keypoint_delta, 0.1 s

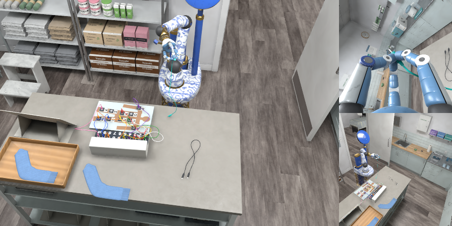R 43 1164 1407, 31 8 -95, -2 100 8, 1, tips 0 -6 143, 10 1 144, -10 0 144. Base. Camera 1796, 1 76 65, 100 -1 0

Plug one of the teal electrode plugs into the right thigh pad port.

R500500500500484499500516501t500516489i474489480m527490480 B500500500
